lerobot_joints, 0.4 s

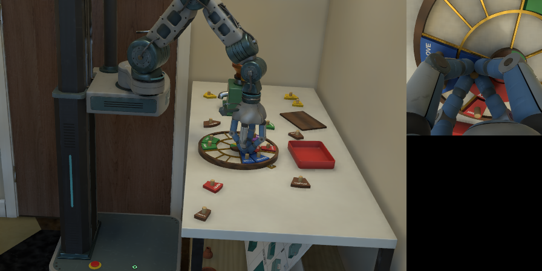R joints 72 -51 29 115 0 35 -89, 446 -281 40, 0 0 -100, 36 93 0, 9, tips 0 -13 157, 14 0 157, 0 14 157, -14 0 157. Torso joints 590. Base. Camera 249 -1911 783, 3 92 -40, 100 -1 6
{"j1.pos": 71.6, "j2.pos": -51.5, "j3.pos": 29.2, "j4.pos": 115.2, "j5.pos": 0.2, "j6.pos": 35.3, "j7.pos": -88.8, "grip.pos": 5, "thumb_x.pos": 0.0, "thumb_y.pos": -13.2, "thumb_z.pos": 157.3, "index_x.pos": 13.6, "index_y.pos": 0.0, "index_z.pos": 157.2, "middle_x.pos": 0.0, "middle_y.pos": 14.3, "middle_z.pos": 157.3, "ring_x.pos": -14.3, "ring_y.pos": 0.0, "ring_z.pos": 157.3, "t1.pos": 590.2, "forward.pos": 0.0, "left.pos": 0.0, "turn_left.pos": 0.0}

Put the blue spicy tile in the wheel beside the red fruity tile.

{"j1.pos": 71.5, "j2.pos": -51.5, "j3.pos": 28.7, "j4.pos": 115.3, "j5.pos": 0.2, "j6.pos": 35.8, "j7.pos": -88.7, "grip.pos": 16, "thumb_x.pos": 0.0, "thumb_y.pos": -21.3, "thumb_z.pos": 157.3, "index_x.pos": 21.5, "index_y.pos": 0.0, "index_z.pos": 157.2, "middle_x.pos": 0.0, "middle_y.pos": 23.2, "middle_z.pos": 157.0, "ring_x.pos": -22.1, "ring_y.pos": 0.0, "ring_z.pos": 157.3, "t1.pos": 590.1, "forward.pos": 0.0, "left.pos": 0.0, "turn_left.pos": 0.0}
